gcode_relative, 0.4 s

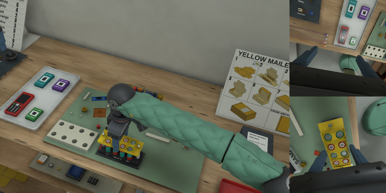R 680 -62 900, 0 0 -100, -100 3 0, 66. L 748 477 1112, 0 0 -100, 0 -100 0, 110. Camera 122 -286 1689, 70 19 -69, 33 -94 7

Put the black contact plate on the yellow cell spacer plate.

T1 G91 G1 X15.8 Y-18.0 Z20.5 A0.0 B0.1 C6.0 S26.3
